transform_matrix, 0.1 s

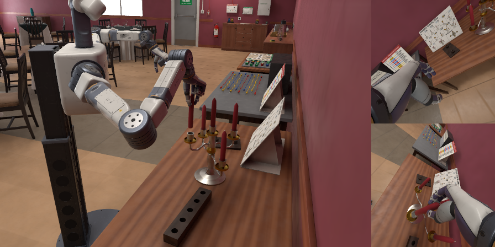R 474 -206 380, 0 0 -100, 71 71 0, 12, tips 15 33 125, 24 61 125, 6 60 125, -10 43 55, -22 42 51. L 430 400 373, 0 0 -100, -91 42 0, 55, tips 15 -12 125, 24 -82 125, 6 -82 126, -10 -40 66, -21 -39 59. Base. Camera 223 -1291 769, 19 90 -40, 98 -20 2
right matrix: -0.705 0.709 0.001 0.474 0.709 0.705 -0.001 -0.206 -0.001 0.000 -1.000 0.380; gripper: 0.012; thumb: 0.015 0.033 0.125; index: 0.024 0.061 0.125; middle: 0.006 0.060 0.125; ring: -0.010 0.043 0.055; little: -0.022 0.042 0.051
left matrix: -0.424 -0.905 0.000 0.430 -0.905 0.424 0.001 0.400 -0.001 0.000 -1.000 0.373; gripper: 0.055; thumb: 0.015 -0.012 0.125; index: 0.024 -0.082 0.125; middle: 0.006 -0.082 0.126; ring: -0.010 -0.040 0.066; little: -0.021 -0.039 0.059
base: 0.000 0.000 0.000

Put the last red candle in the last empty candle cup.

right matrix: -0.705 0.709 0.001 0.474 0.709 0.705 -0.001 -0.207 -0.001 0.000 -1.000 0.374; gripper: 0.000; thumb: 0.015 0.046 0.121; index: 0.023 0.057 0.124; middle: 0.005 0.053 0.121; ring: -0.010 0.044 0.055
left matrix: -0.424 -0.905 0.000 0.429 -0.905 0.424 0.001 0.400 -0.001 0.000 -1.000 0.373; little: -0.022 -0.039 0.059
